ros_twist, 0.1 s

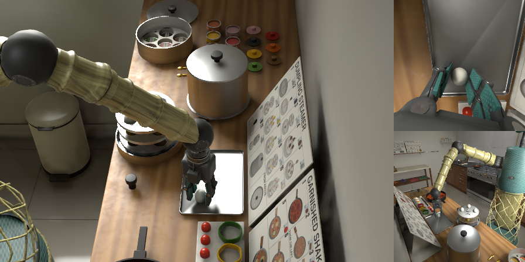R 834 -462 34, 0 1 -100, 82 -58 -1, 43. Camera 621 -1546 1348, 14 70 -70, 97 -24 -5

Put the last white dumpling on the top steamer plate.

twist: {linear: {x: 0.003, y: 0.002, z: -0.008}, angular: {x: 0.00, y: 0.00, z: 0.00}}
gripper: {position: 0.043}
